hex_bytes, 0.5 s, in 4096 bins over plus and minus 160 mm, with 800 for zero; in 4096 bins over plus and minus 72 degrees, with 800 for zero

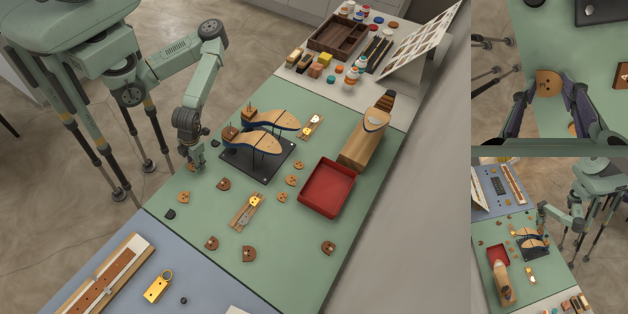R -154 912 615, 0 100 1, 74 1 -68, 46. Base. Camera 1732, 0 82 58, 100 0 0

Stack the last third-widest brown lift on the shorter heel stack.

8628276347FF801A36B25800800800
